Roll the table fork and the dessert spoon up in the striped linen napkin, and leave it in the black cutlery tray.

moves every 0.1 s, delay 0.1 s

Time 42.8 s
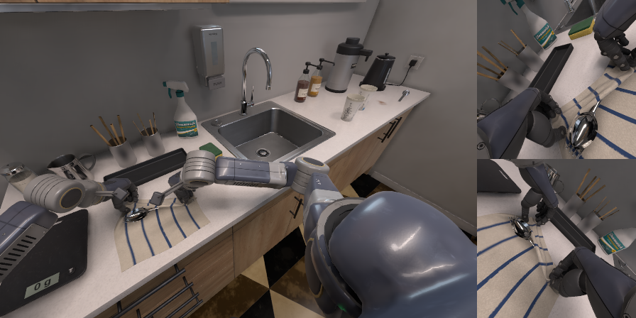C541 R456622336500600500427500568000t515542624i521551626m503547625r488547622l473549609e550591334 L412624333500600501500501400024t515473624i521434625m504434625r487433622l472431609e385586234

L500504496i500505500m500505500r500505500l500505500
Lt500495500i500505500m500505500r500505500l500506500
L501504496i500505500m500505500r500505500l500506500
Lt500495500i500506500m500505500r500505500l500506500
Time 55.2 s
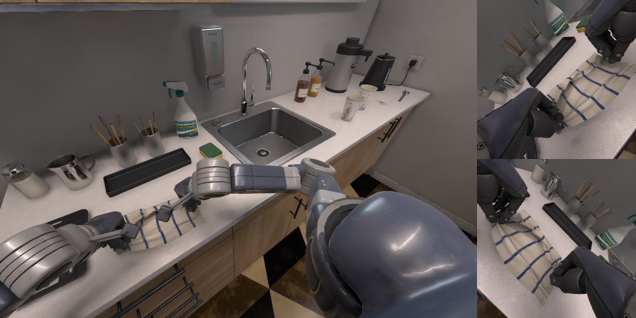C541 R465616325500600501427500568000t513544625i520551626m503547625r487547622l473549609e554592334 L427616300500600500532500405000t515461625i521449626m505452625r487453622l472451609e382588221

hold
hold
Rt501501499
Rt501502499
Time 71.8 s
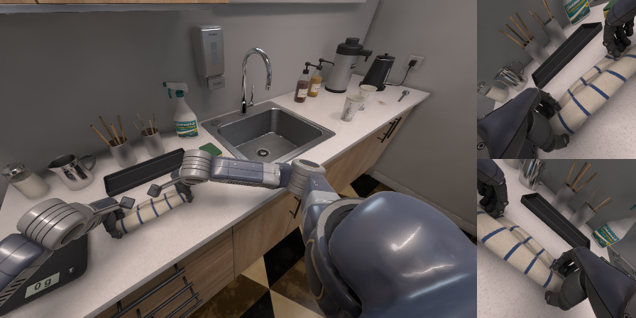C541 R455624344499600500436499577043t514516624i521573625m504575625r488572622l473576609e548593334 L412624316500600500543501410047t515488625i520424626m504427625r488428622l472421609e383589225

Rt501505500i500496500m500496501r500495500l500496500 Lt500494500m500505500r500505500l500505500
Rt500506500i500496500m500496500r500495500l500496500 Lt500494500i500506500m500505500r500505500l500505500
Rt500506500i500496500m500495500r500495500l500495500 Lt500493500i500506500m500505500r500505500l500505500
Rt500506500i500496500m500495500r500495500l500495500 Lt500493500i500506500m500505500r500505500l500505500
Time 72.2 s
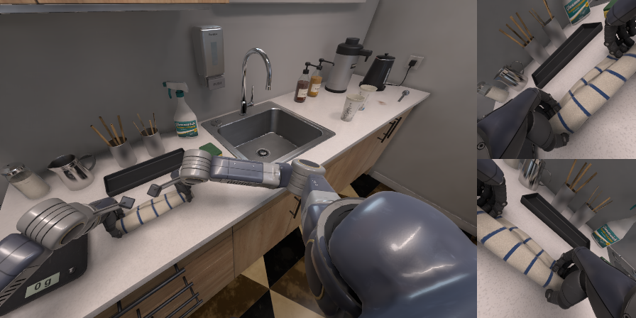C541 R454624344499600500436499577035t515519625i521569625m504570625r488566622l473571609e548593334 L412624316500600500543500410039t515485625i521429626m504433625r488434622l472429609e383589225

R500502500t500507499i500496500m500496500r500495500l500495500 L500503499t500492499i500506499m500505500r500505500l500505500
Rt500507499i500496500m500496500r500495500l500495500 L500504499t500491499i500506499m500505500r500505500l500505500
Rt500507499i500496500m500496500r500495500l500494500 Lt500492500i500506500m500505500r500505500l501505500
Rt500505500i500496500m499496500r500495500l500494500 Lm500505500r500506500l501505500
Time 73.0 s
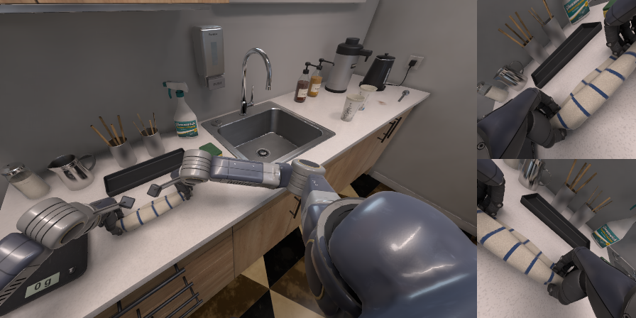C541 R454624344499600501436499577014t515530624i521559625m504559625r488553622l472557610e548593334 L412624316500600500543500410016t515474625i521441625m504446625r488448622l472442609e383589226

Rt500506500m500496500l500494500 Lt500494500i500506500m500505500l500505500
Rt500502499i500499499m500495500 L500504498t500494500i500505500m500505500l500505500
R501503499t500502499m500495500 Lt500493500i500506500l500505500
Rm500494500 Lt500492500i500506499
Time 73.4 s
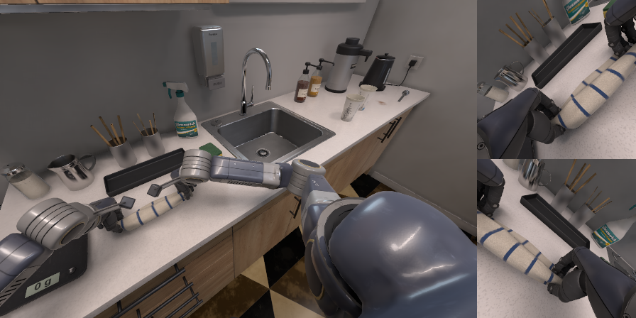C541 R454624345499600501436499577011t515531625i521558626m504555626r488547622l472550610e548593334 L412624316500600500543500410004t515468625i521447626m504452625r488453622l472448609e383589226

Rm500494500 Lt500491499i500505499
Rt501509498i499497499m500499499r500502500l500503500 L499504500t500489499
Rt501516496i499493498m501499498l500502500 L499503500t500488499
Rt502522494i499490497m501497498 Lt500487497i499505498m500503499
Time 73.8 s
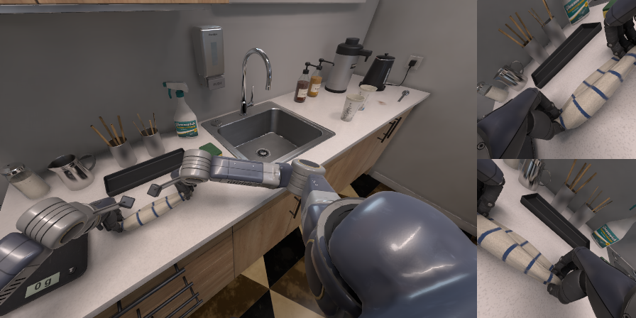C541 R454624345499600501436499577009t515530625i521558625m504550625r488548622l472550610e548593335 L412624316500600500543500410000t515466626i522450626m504452626r488454622l472451609e383589226

R500503500 Lt501480493i498509496m501504497
R500503500t501513496i500492498m500497499 Lt502474490i498513495m501506497
Rt501513495i500491497m500496498r500499500l500499500 L499503500
R500503501t501515495
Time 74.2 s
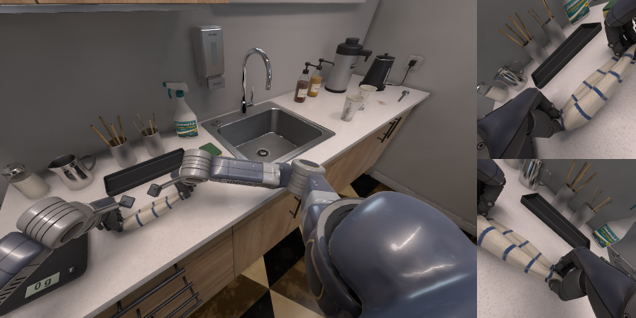C541 R454624344499600500436499577002t516537624i521557625m504551625r488549622l472551610e548593335 L412624316500600500543500410000t515465626i521451625m504453625r488454622l472451609e383589226

Ri499490497m500495498 L499503501i497511495
R500502501t500511497i499492498m500497499
Rt500509497i499493498r500499500
Rt500506498i500494498l500499500 L498502500
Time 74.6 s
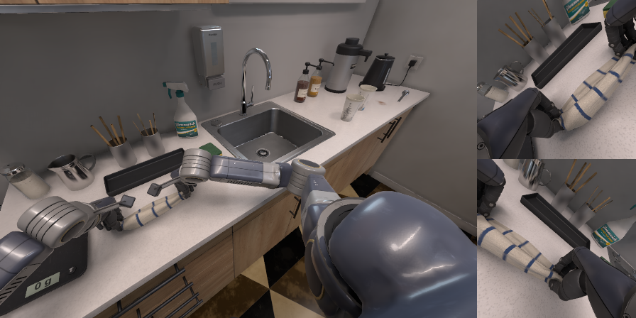C541 R454624345499600500436499577001t516538624i521557626m504550625r488548622l472550610e548593335 L412624316500600500543500410000t515464626i521450626m504453625r488454622l472451609e383589226

Rt500508498
R500503500t500509498i500493498
Rt500511497m500497499
R500503500t500512496i499492497
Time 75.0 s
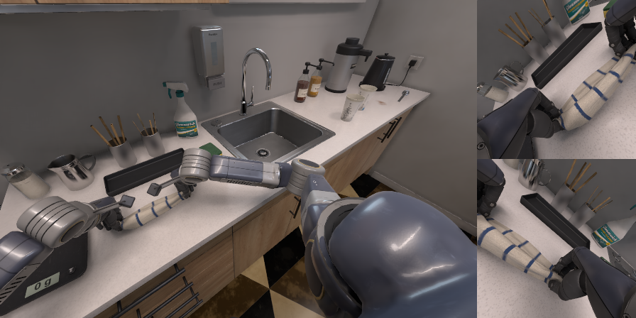C541 R454624345499600500436499577002t516537624i522556626m504550625r488547622l472549610e547593335 L412624316500600500543500410000t515464626i521450626m504453625r488454622l472451609e383588226

R500499500t500513496i499491497m501496499 L499498500
R500489500t500514495i499490496m501495498 L499489500
R500481500t500512496i499492497m501496498 L500480499
R501478499t500509497 L501478498
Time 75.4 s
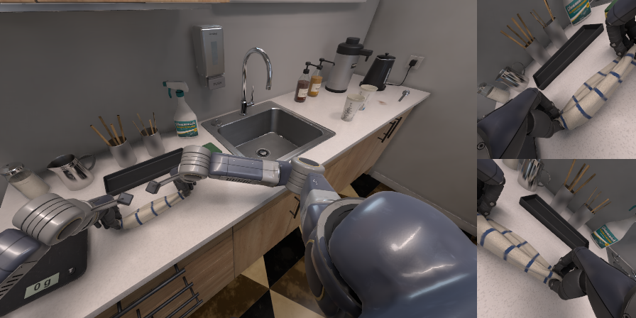C542 R455621344500600500436500577000t516538624i522556626m504550626r488547622l472549610e548592334 L412621316500600499543499410000t515463626i521449626m504453626r488454622l472451609e383587226

R501482498t500510497 L501482498
R501490498t500511496i499491497m500496498 L501490499
R501496499t500513496
Rt500514495i499490497 L500499499
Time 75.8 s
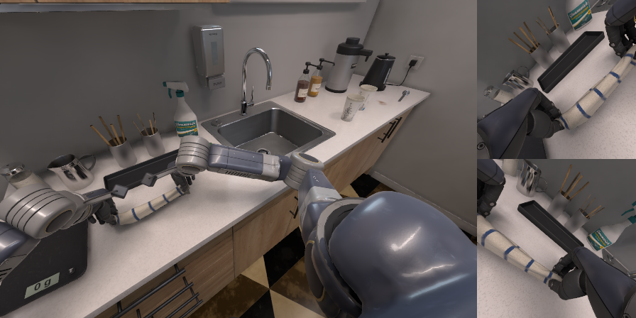C541 R455615344500600500436499577000t516538624i521556626m504550626r488547622l472549610e546589336 L412615316500600500543500410000t515463626i521449626m504453626r488454622l472451609e382584228

Rt500515495m500495498
Rt500516494i499489496m500495497
Rt500517494i499488495m500494497
hold
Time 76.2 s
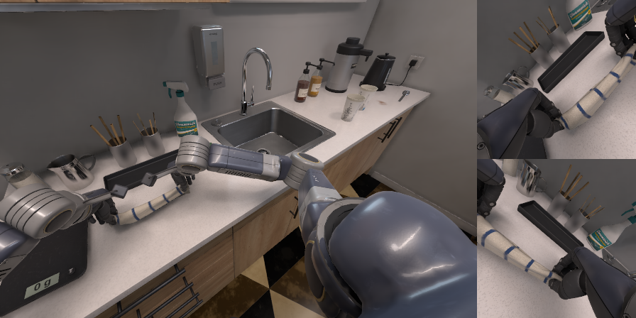C542 R455615344500600500436499577000t516539624i521556626m504549626r488547622l472549610e546589336 L412615316500600500543500410000t515463626i521449626m504453626r488454622l472451609e382584227

hold
R497489508e496490504 L497489507e499490507
R493479517e493482507 L494479516
R491477523 L491477523
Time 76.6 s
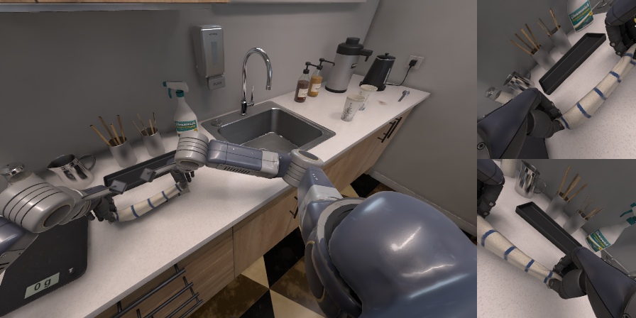C541 R453612347499600500436499577000t516539624i520557626m503549625r488547622l472549610e545587337 L411612318500600500543500410000t515463626i521449626m504453626r488454622l472451609e382583229

R489481527500499500500 L490481527
R487487531 L488488530500499500500
R487494533500499500500 L487494533501498500500
R486498533501498500500 L486498534501498500500e510492523
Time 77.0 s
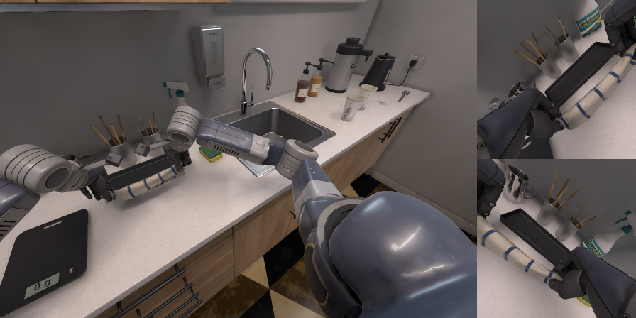C542 R448605360500600500435500576000t516539624i520557626m503549625r488547622l472549610e541581339 L405605331500600499544499410000t515463626i521449626m504453626r488454622l472451609e384576238

R486500533 L486499533e511490524
R486499533501498500500 L486500533501498501500e513492524
R486499533 L487500533e515493524
R487502530500499501500 L488503529501499500500
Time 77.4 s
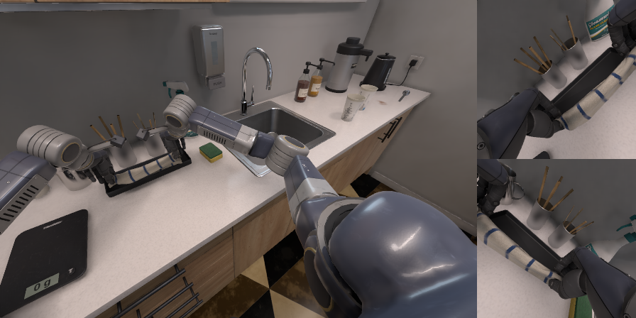C542 R442605375501600500433501574000t517539624i520557626m503549625r488547622l472549610e534577339 L399605346500600499547499412000t515463626i521449626m504453626r488454622l472451609e389573248

R488505526500499501500 L489506524501499500500
R490510519 L491510517
R493514512 L493514511
R495517507 L494517508
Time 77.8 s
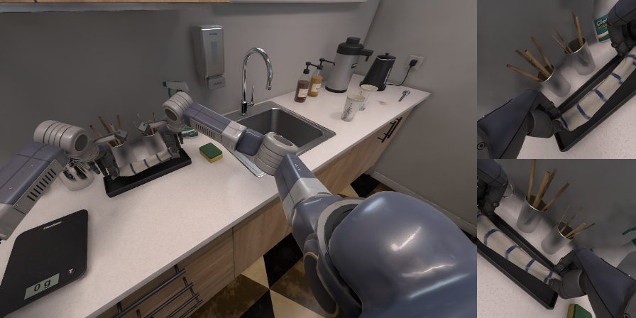C542 R436609386500600499432501574000t517539624i520557626m503549625r488547622l472549610e526576338 L394609356500600500547500412000t515463626i521449626m504453626r488454622l472451609e395572255

R496518506e493504498 L495517507
R497517503 L496516504
R499516501 L498516501
R500515499 L500515499
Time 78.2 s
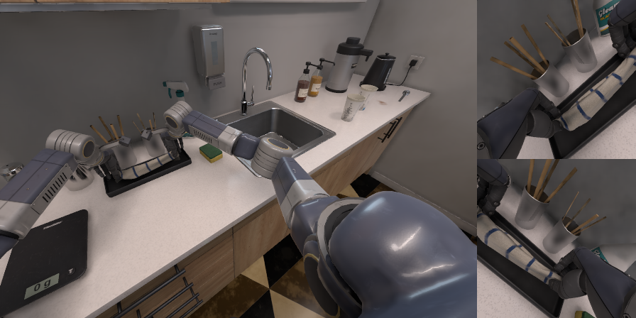C542 R435617388500600500432500574000t517539624i520557626m503549625r488547622l472549610e524578338 L392617360500600500547500412000t515463626i521449626m504453626r488454622l472451609e397575258

R501512499 L501512499
R501507499 L501507499
R501503499 L500503499
hold
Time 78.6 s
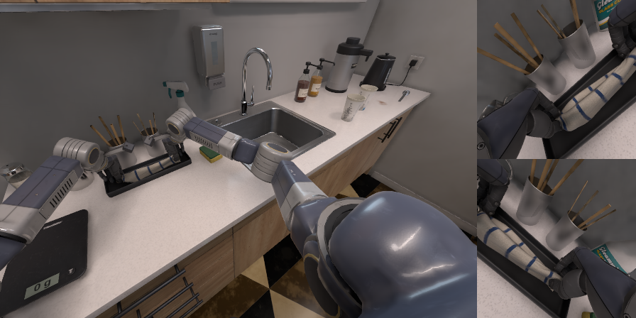C542 R434622389500600500432500574000t517539624i520557626m503549625r488547622l472549610e524581337 L392622360500600500547500412000t515463626i521449626m504453626r488454622l472451609e398578258

hold
hold
L501499498
R501499498t500511496i500491497m501499499r499504500l499504500 L501499497t502482493i500508497m500501498r499496500l499496501
R502498497t499498499i501502499m501510500r499513501l498513501 L501499497t501497497i501492501m500490500r500490500l499486501
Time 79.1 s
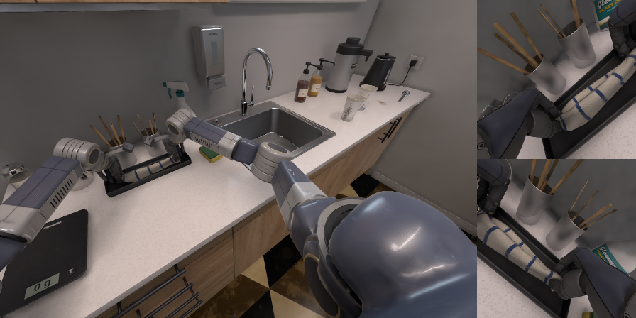C542 R434622389500600500432500574000t517539624i520557626m503549625r488547622l472549610e524581337 L392621360500600500547500412000t515463626i521449626m504453626r488453622l472451609e398578257

Rt498487500i500511499m501516500r499518501l499519500 Lt500510498i500484500m500482500r499482501l500480500
R501498498t498485500i500512499m500519500r500519501l501519500 L501498498t500514499i499484500r500481500
R501498498t499487501i500510500m500512500r501510499l503507499 L502498498t500514500i500487499m500487499r500488499l501493499
R501498498t500494500i500504500r501505499l501504499 L502498498t500506501i500494500m500493500r501494499l501495499
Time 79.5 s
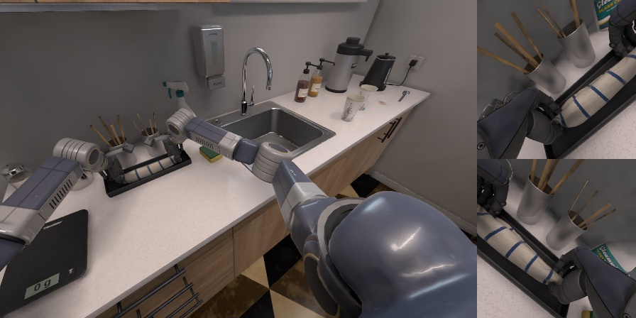C542 R435621388500600500432500574021t515529624i521566625m504564625r486565623l471567610e524581337 L392621359500600500548500412018t515470624i521436626m504437625r487437622l472433610e398578257

R501496498t500499500 L501496497
R504488499 L499487495e497491501
R506478499l500501500 L498477493i500501500r500499500
R509474498 L498474490
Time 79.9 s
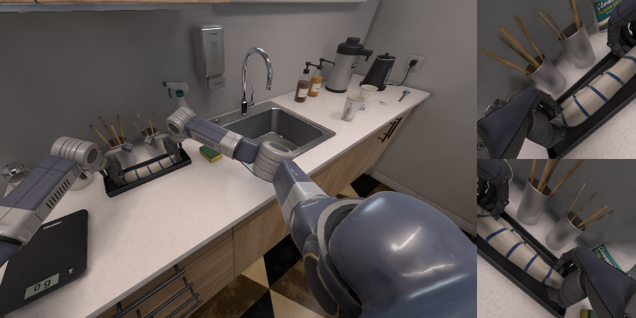C542 R436619388500600500432500574030t515524624i521569625m504569625r487570622l472571609e525581337 L392619358500600500547500412030t515476625i521430626m504431625r488431621l473428609e397576256

R512474494 L501474485
R520475485e520492504 L509476474
R528477474e531497503 L516477464
R534479467e535501501 L520479456
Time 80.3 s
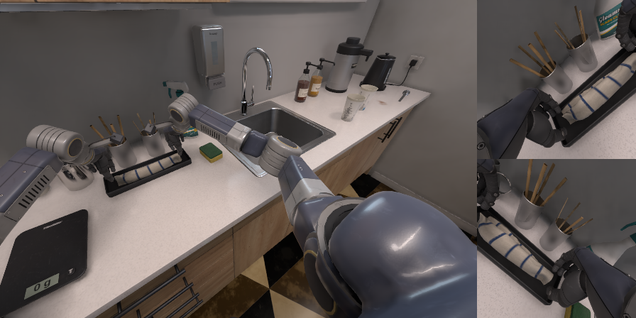C542 R441608385500600500432500574030t515525624i521570625m504570625r487570622l472572609e531577339 L393608351500600500548500412030t515476625i521431626m504430625r488430621l473428609e392573251

R536480464e534502499 L523480453
R536480464e530500498 L523481453
R533482466e527500497 L521483456
R525487475e519499497 L516487467
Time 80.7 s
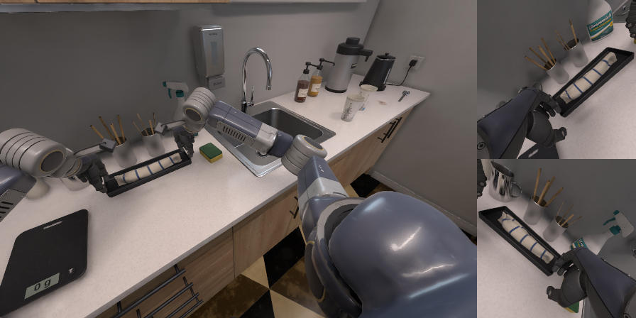C542 R456599371499600501433499574030t515525624i521570625m504570625r487570622l472572609e547577339 L402599332499600501548501412030t515476625i521431626m504430625r488430621l473428609e384573240

R516491484 L510491479
R507496491 L505496490
R502499496 L502499496
R501499499
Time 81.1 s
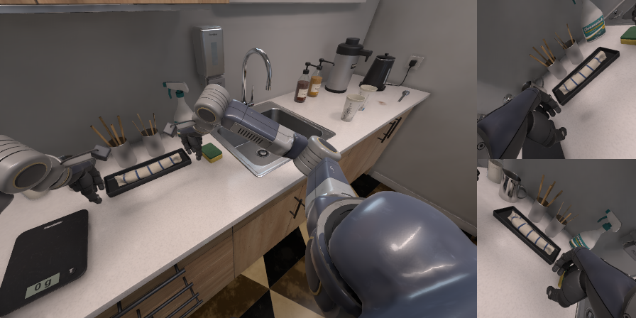C541 R464595363500600500432500574030t515525624i521570625m504570625r487570622l472572609e553578338 L407595322500600501548501412030t515476625i521431626m504430625r488430621l473428609e382572235

hold
hold
hold
hold
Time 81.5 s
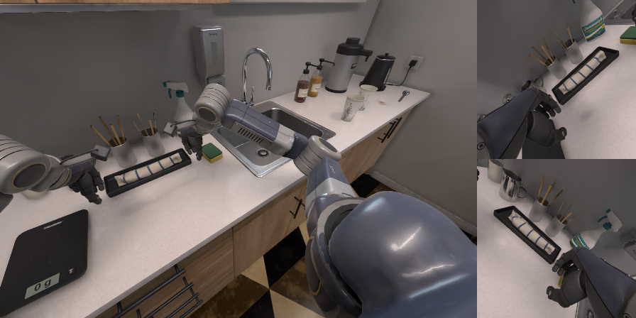C542 R464595363500600500432500574030t515525624i521570625m504570625r487570622l472572609e553577338 L407595322500600500548500412030t515476625i521431626m504430625r488430621l473428609e382572235

hold
hold
hold
hold
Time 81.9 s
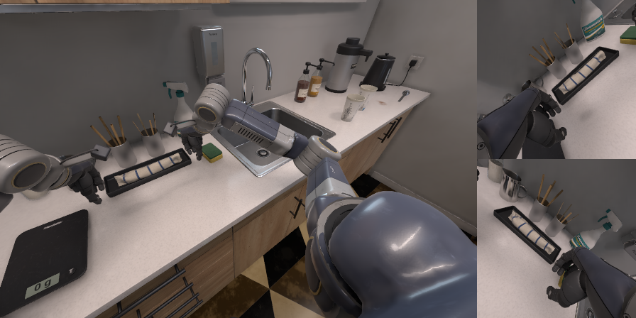C542 R464595363500600500432500574030t515525624i521570625m504570625r487570622l472572609e553577338 L407595322500600500548500412030t515476625i521431626m504430625r488430621l473428609e382572235

hold
hold
hold
hold
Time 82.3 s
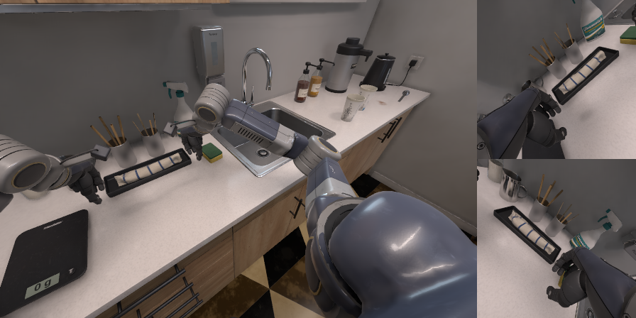C542 R464595363500600500432500574030t515525624i521570625m504570625r487570622l472572609e553577338 L407595322500600500548500412030t515476625i521431626m504430625r488430621l473428609e382572235

done
